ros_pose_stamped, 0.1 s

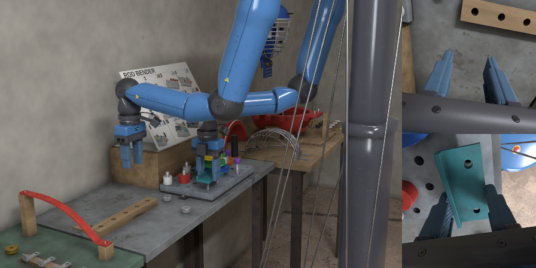R 353 96 70, 0 1 -100, -99 -11 0, 46. L 507 281 138, 0 0 -100, -10 100 0, 43. Base. Camera -472 1233 546, 58 -78 -23, -80 -59 -2
right_pose: {position: {x: 0.3531, y: 0.0957, z: 0.0704}, orientation: {x: -0.744, y: 0.669, z: 0.001, w: 0.003}}
right_gripper: {position: 0.0455}
left_pose: {position: {x: 0.5067, y: 0.2809, z: 0.1376}, orientation: {x: -0.049, y: 0.999, z: 0.000, w: 0.000}}
left_gripper: {position: 0.0431}
base: {forward: 0.0000, left: 0.0000, turn_left: 0.000}

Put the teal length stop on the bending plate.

right_pose: {position: {x: 0.3529, y: 0.0951, z: 0.0559}, orientation: {x: -0.744, y: 0.669, z: 0.000, w: 0.003}}
right_gripper: {position: 0.0356}
left_pose: {position: {x: 0.5065, y: 0.2808, z: 0.1378}, orientation: {x: -0.048, y: 0.999, z: 0.000, w: 0.000}}
base: {forward: 0.0001, left: -0.0002, turn_left: 0.000}
